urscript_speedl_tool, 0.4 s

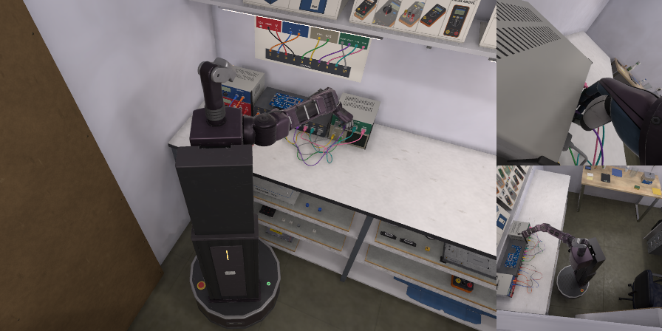R 446 1189 1266, 8 100 -2, 88 -8 -46, 7, tips 12 29 104, 19 49 105, 4 50 106, -11 43 102, -23 45 91. Base. Camera 2125, -2 76 65, 100 3 0

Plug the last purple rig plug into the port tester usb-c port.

speedl(in_tool([0.003, 0.000, -0.001, 0.00, 0.00, 0.00]), a=5)
rq_move(255)
set_thumb([0.000, 0.000, 0.000])
set_index([0.000, 0.000, 0.000])
set_middle([0.000, 0.000, 0.000])
set_ring([0.000, 0.000, 0.000])
set_little([0.000, 0.000, 0.000])
set_base([0.000, 0.000, 0.000])
